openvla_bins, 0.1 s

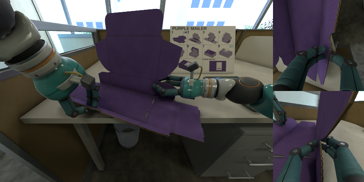R 76 -23 357, -87 -9 49, 44 -61 66, 0, tips 0 -7 144, 12 10 146, -12 6 145. L -131 31 282, 18 51 84, -35 83 -43, 0, tips 0 26 144, 12 12 139, -12 11 140. Base. Head 0 32. Camera 224, 0 -85 -53

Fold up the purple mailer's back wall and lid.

127 132 126 131 125 125 0 128 128 128 128 128 128 128 128 128 128 128 128 128 128 128 0 128 128 128 128 128 128 128 128 128 128 128 128 128 128
